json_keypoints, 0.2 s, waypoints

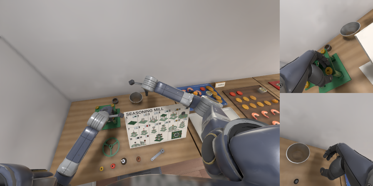R 523 -139 222, 0 0 -100, 93 -37 0, 32, tips 15 23 124, 24 70 125, 6 70 126, -10 40 66, -21 39 59. L 411 135 140, 0 -1 -100, -100 -3 0, 30, tips 15 -24 124, 24 -69 126, 6 -69 125, -10 -41 66, -22 -39 59. Base. Camera 108 -13 762, 61 -10 -79, -17 -99 0
{"right": {"points": [523.5, -139.8, 342.4, 499.4, -129.9, 222.5, 547.5, -148.8, 222.4], "thumb": [14.9, 23.4, 124.3], "index": [23.5, 70.3, 125.1], "middle": [6.2, 69.9, 125.6], "ring": [-9.8, 40.4, 66.3], "little": [-21.5, 39.0, 59.5]}, "left": {"points": [411.5, 136.1, 260.2, 386.3, 134.7, 140.2, 436.6, 136.0, 140.1], "thumb": [14.9, -23.8, 124.3], "index": [24.0, -69.1, 125.5], "middle": [6.5, -69.3, 125.2], "ring": [-10.3, -40.5, 65.9], "little": [-21.7, -39.3, 59.3]}, "base": [0.0, 0.0, 0.000]}

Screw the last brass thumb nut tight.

{"right": {"points": [523.7, -139.8, 342.4, 499.7, -130.0, 222.4, 547.6, -148.8, 222.3], "thumb": [15.0, 23.2, 124.3], "index": [24.0, 70.8, 125.4], "middle": [6.3, 69.8, 125.6], "ring": [-9.8, 40.4, 65.8], "little": [-21.2, 39.1, 59.0]}, "left": {"points": [411.1, 136.5, 259.0, 385.7, 135.2, 139.0, 436.2, 136.5, 139.0], "thumb": [15.1, -23.8, 124.3], "index": [24.0, -69.0, 125.5], "middle": [6.5, -69.8, 125.2], "ring": [-10.3, -40.4, 65.8], "little": [-21.5, -39.3, 58.9]}}
